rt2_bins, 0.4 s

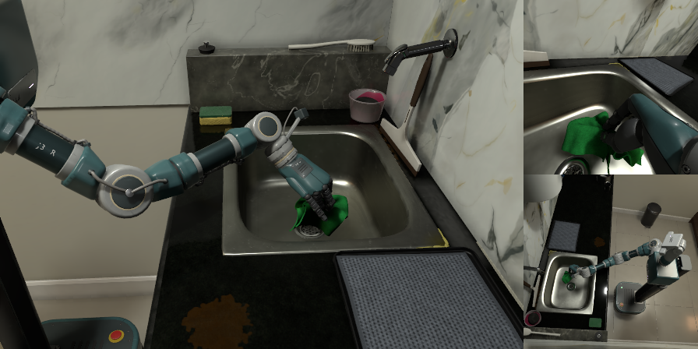R 729 -17 839, 35 17 -92, 60 -80 8, 5, tips 17 32 125, 20 49 125, 5 56 126, -12 46 121, -28 87 110. Camera 534 -857 1453, 5 84 -54, 100 -6 0

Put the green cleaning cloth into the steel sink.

0 132 136 77 131 130 128 255 128 128 128 128 128 128 128 128 128 128 128 128 128 128 128
